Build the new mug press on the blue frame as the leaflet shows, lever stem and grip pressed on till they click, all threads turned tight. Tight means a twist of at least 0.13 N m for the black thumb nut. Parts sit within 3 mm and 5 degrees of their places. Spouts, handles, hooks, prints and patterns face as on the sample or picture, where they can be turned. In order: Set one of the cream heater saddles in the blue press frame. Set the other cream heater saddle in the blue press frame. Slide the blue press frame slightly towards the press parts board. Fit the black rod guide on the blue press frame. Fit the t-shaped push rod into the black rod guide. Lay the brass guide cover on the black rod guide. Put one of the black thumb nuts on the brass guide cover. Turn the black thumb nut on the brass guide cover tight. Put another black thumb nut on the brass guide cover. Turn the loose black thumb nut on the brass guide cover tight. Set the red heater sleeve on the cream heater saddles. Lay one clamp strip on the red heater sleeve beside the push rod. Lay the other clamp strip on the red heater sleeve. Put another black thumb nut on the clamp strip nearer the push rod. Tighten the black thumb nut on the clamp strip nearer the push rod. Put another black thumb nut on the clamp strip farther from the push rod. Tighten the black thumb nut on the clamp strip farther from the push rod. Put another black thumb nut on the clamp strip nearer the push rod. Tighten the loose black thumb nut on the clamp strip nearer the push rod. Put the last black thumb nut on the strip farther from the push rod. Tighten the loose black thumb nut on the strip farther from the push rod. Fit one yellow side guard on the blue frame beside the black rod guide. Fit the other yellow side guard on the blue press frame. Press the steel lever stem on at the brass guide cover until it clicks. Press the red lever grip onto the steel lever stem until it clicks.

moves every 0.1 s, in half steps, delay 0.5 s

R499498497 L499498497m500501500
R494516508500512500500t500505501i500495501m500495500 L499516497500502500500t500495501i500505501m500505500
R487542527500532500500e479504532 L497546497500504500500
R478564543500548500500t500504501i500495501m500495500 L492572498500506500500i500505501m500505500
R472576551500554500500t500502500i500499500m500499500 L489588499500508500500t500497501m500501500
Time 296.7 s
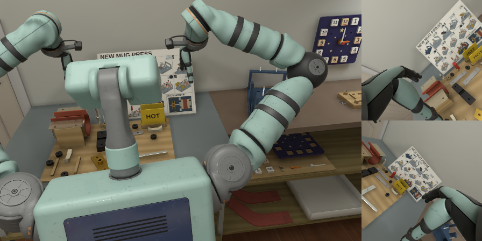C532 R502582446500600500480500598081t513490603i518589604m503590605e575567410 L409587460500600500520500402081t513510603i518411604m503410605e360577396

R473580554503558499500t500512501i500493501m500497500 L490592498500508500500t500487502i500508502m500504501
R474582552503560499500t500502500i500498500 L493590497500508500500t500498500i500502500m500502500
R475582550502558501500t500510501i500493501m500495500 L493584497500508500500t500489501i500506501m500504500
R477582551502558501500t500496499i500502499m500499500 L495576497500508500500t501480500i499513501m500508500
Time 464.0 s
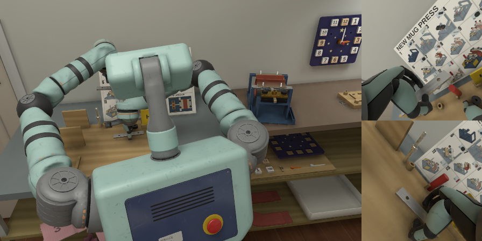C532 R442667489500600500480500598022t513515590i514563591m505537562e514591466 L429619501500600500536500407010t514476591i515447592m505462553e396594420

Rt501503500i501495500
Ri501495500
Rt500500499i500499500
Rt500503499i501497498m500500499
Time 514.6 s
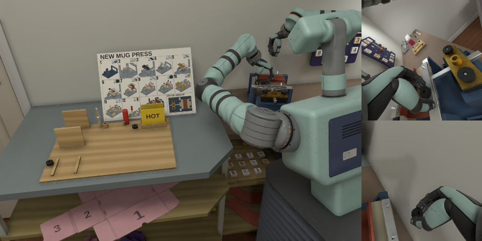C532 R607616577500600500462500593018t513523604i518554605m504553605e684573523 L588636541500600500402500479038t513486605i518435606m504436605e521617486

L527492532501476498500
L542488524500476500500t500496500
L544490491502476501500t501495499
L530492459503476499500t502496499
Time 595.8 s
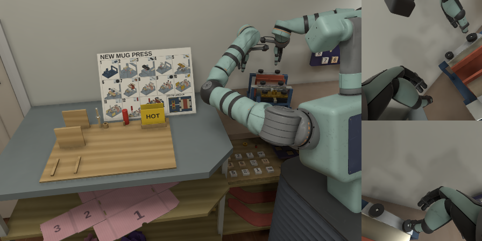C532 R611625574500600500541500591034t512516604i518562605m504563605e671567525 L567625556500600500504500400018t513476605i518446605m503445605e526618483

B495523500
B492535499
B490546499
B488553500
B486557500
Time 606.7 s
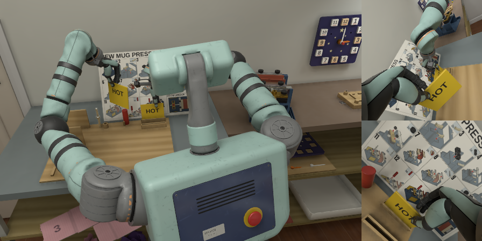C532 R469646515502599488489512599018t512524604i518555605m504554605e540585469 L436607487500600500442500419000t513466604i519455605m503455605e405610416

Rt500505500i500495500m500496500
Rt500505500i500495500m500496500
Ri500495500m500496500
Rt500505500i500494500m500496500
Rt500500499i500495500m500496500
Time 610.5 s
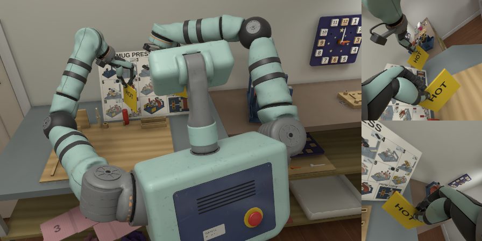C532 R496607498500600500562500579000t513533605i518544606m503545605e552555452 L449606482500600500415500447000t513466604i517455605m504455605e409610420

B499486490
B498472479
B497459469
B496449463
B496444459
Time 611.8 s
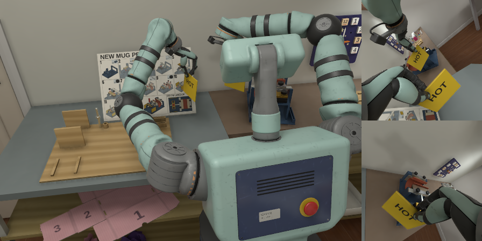C532 R559607509500600500575500566000t513533605i518544606m503546605e604555453 L509607502499600500407499463000t513466604i517455605m504455605e458609448

B522463473
B525459470
B524461471
Lt500486494m500504498 B518469478
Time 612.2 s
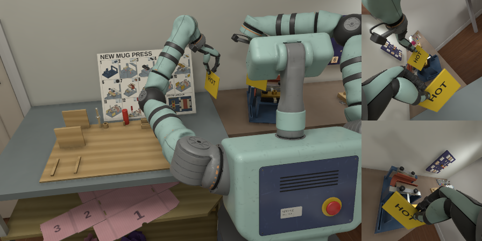C532 R575606510500600500578500562000t513533605i518544606m504545605e618555452 L526606505499600500405499468000t513466604i517455605m504455605e472610454

B510483487
hold
hold
hold
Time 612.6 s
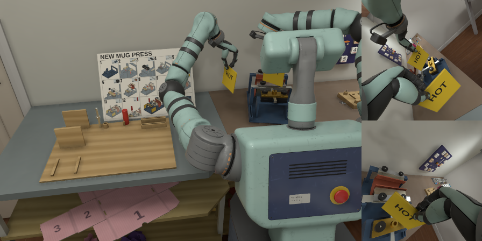C532 R600607520500600500583500556000t513533605i518544606m504546605e639556459 L550607519499600500403499475000t513466604i517455605m504455605e494609472

hold
hold
hold
hold
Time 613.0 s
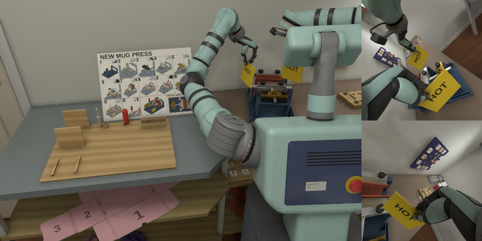C532 R615607524500600500585500552000t513533605i518544606m504546605e650555461 L565606525499600500402499480000t513466604i517455605m503455605e505609481

hold
hold
hold
L515524500499512497500
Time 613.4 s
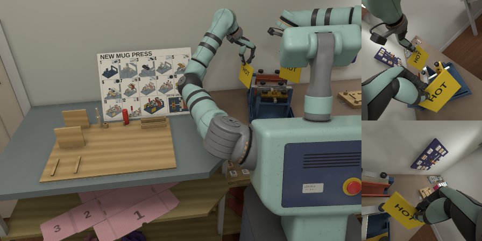C532 R614607524500600500585500552000t513533605i518544606m504546605e650556462 L564607525500600500402500480000t513466604i517455605m503455605e505610481

L529552500498526495500
L535568501499534493500
L537576502497538492500
L530582501497534492500
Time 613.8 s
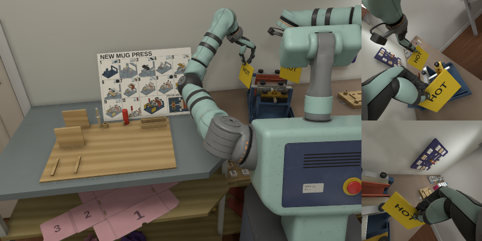C532 R613607524500600500585500552000t513533605i518544606m504546605e650555461 L563606525500600500402500480000t513466604i517455605m503455605e505609481

L522582499498528495500
L510572498499520497500e526550496
L503554497499510497500
L502528496
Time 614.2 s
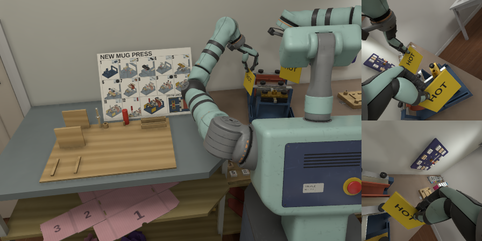C532 R614607524500600500585500552000t513533605i518544606m504546605e650555462 L569617525503600499400503496000t512466604i517455605m503455605e509617482

hold
hold
hold
hold
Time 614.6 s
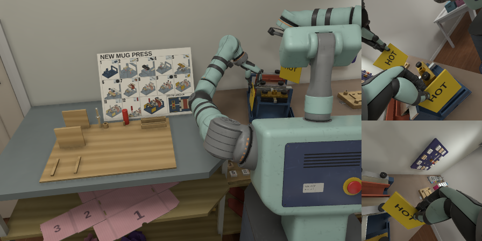C532 R614607524500600500585500552000t513533605i518544606m504546605e650555461 L574635526507600496402508518000t512466604i517455605m503455605e515629481

L499496497500502500500
Rt503516493m500496498 L499498497
L501500498
L502502496498500499500
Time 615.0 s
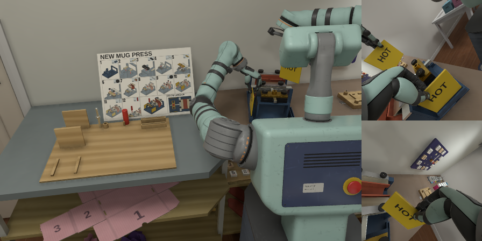C532 R614607524500600500585500552000t513533605i518544606m504546605e650555461 L574639526508600495402508519000t512466604i517455605m503455605e515632481

L500502496
L499502497
L499502497
L501504498
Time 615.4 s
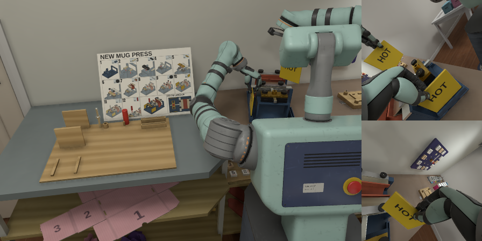C532 R614607524500600500585500552000t513533605i518544606m504546605e650555462 L574639526508600495402508520000t512466604i517455605m503455605e516632481

L501504498
hold
L500498496
hold
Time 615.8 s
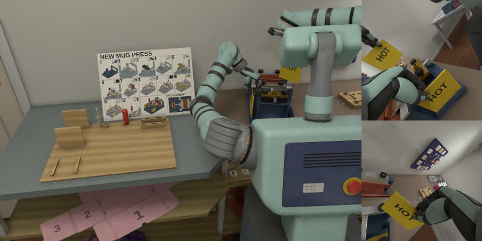C532 R614607524500600500585500552000t513533604i518544606m504546605e650555462 L574641526508600494402509520000t512466604i517455605m503455605e516633481

hold
hold
L499504497499500497500
L499512497500500496500
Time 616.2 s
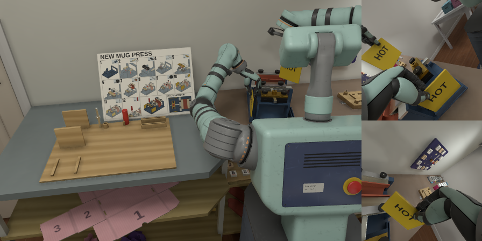C532 R614607524500600500585500552000t513533604i518544606m504546605e650555462 L574642526508600494402509520000t512466604i517455605m503455605e516634480

L499512497501500494500
L499510497499500493500
hold
hold
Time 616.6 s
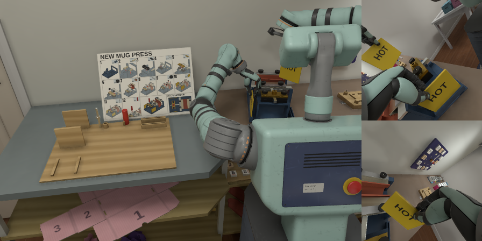C532 R614607524500600500585500552000t513533604i518544606m504546605e650555461 L574642526508599494402509520000t512466604i517455605m503455605e516634480

Lt500490497i500507497m500503499
Lt500497499i500503499m500501500
Lt500501500i500499500m500499500
Lt500501500i500499500m500499500
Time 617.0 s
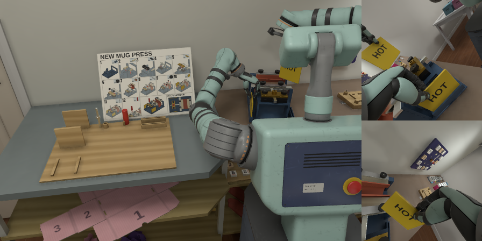C532 R614607524500600500585500552000t513533604i518544606m504546605e650555462 L574646526513599493403514520000t512466604i517455605m503455605e515638479

Lt500501500i500498500m500498500
Lt500502500i500498500m500497500
Lt500504500i500495500m500496500
Li500496500
Lm500497500
Lm500498500
Lt500501500i501499500
hold
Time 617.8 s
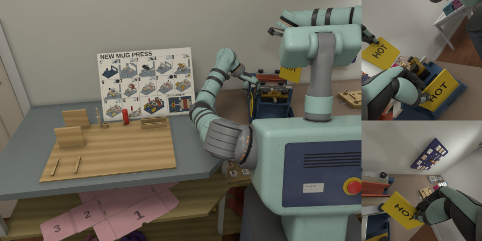C532 R614607524500600500585500552000t513533604i518544606m504546605e650555462 L574646526513599493403514520005t512469604i517452605m503452605e515638479

hold
hold
hold
L501498498
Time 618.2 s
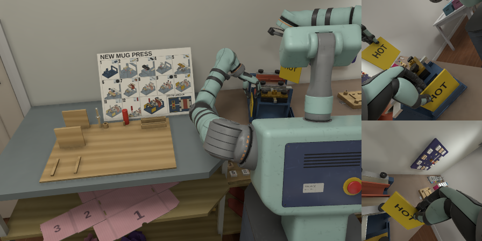C532 R614607524500600500585500552000t513533604i518544606m504546605e650555462 L574646526513599493403514520011t512472604i517449605m503449605e515638479

hold
hold
hold
R504492482503524499500 L499472497
R506492468503548499500 L499448497502494501500
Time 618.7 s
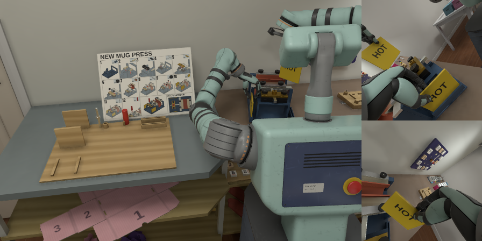C532 R614607524500600500585500552000t513533604i518544606m504546605e650555462 L574646526513599493403514520012t512473604i518448605m503448605e515638479

R505506460503558499500 L494444495503472503500
R508528459503560499500 L489452495502452505500
R507554461502560496500t503516494i498487494m500495498 L486464496501444507500e470502493
R507576466502556496500 L486474498501442507500
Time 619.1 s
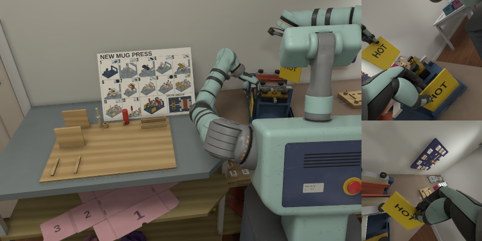C532 R614607524500600500587500550000t513533604i518544606m504546605e650555462 L574645526513599493403514520012t512473604i518448605m503448605e515638479

R505590474501542498500 L487480499501442507500
R505596480500528500500 L488480497499444506500
R503588488500516500500 L485480495498444508500
R503568495 L482480496498442508500e479476497
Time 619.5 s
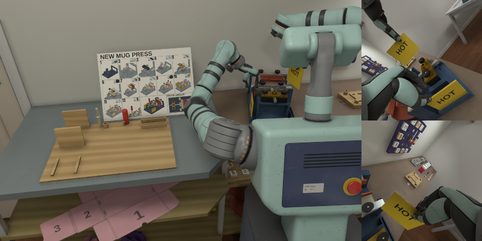C532 R615611516501600502600498508000t513533604i518544606m504546605e645555461 L572634526510599498401510495012t512473604i518448605m503448605e510633480

R500536496 L478474496497446505500
L476470495496454505500
L484478497498472504500
hold
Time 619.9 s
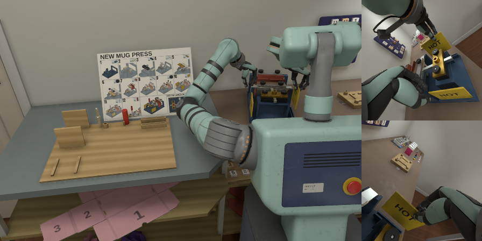C532 R616632511504600502598496479000t513533605i517544606m504545605e645564470 L568631526505600501412505453012t512473604i518448605m503448605e503632478

R503498499 L501496498
hold
hold
hold
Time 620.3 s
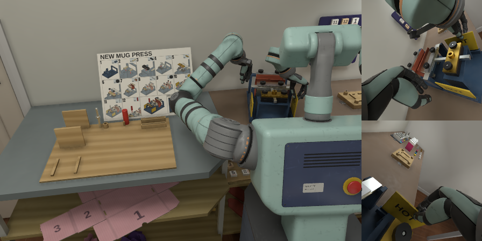C532 R616639510504600502598496478000t513533605i517544606m504545605e646570474 L563626526500600500436500423012t512473604i518448605m503448605e497624477

R500496496502496501500
R502500496503492499500i500488495m500496498
R502502496
R501502498500498500500
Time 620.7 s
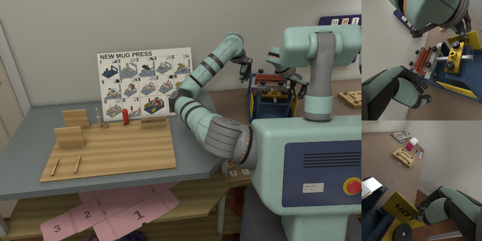C532 R616639511504600502598497478000t513533605i517544606m504545605e646570474 L563625526499600500437500422012t512473604i518448605m503448605e497623477

R501504498
R502504496
R502504496
R501504498
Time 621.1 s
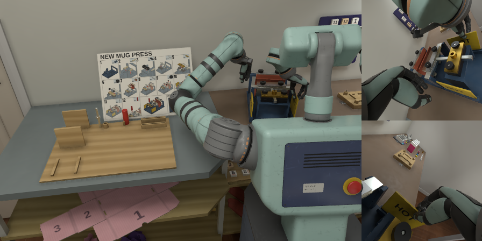C532 R616640510504600503598496482000t513533605i519544606m504545605e647569474 L563625526499600500437500423012t512473604i518448605m503448605e497623477

R501504498
hold
hold
R503498499
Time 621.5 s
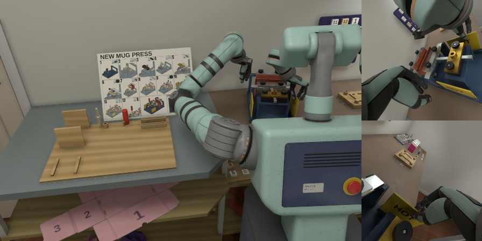C532 R616641510504600503598497482000t513533605i521543606m504546605e647570474 L563625526500600500437500423012t512473604i518448605m503448605e497623477

R503492499i496488495
R501490498
R502490496
R500490496
hold
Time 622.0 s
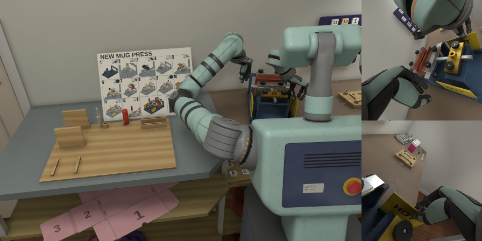C532 R616641510504600503598497482000t514533605i521543606m504546605e647570474 L563625526500600500437500423012t512473604i518448605m503448605e497623477

hold
hold
hold
hold
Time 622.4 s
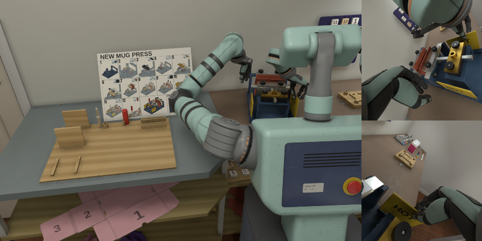C532 R616640510504600503598497482000t513533605i521543606m504546605e647569474 L563625526500600500437500423012t512473604i518448605m503448605e497623477

R503498499
hold
hold
Rt503517493i495487494
hold
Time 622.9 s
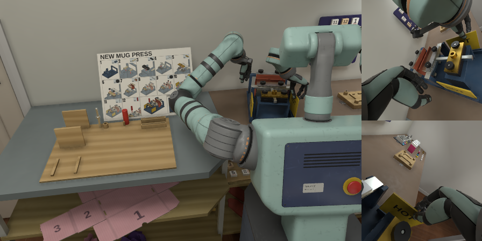C532 R616639510504600503598496482000t513533605i521543606m504546605e647569473 L563625526500600500437500423012t512473604i518448605m503448605e497623477

R499496497500502500500
R500498496498512504500
R500500496497522505500
R502500496498516504500
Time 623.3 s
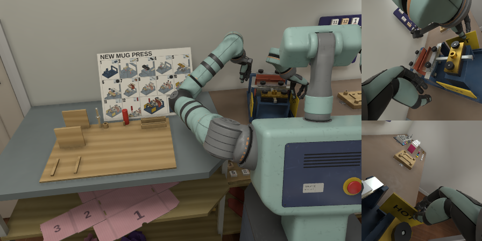C532 R616639511504600503598496482000t513533605i521543606m504546605e647569473 L563625526499600500437500423012t512473604i518448605m503448605e497623477

R502502496t505518493m500494497
R502504496
R501504498
R501504498
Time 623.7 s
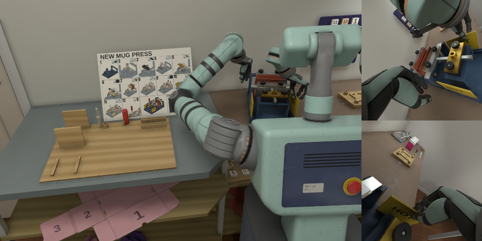C532 R616640510503600502597498476000t513532605i523541605m504546605e647570474 L563625526500600500437500423012t512473604i518448605m503448605e497623477

R501506498
hold
R503506499
hold
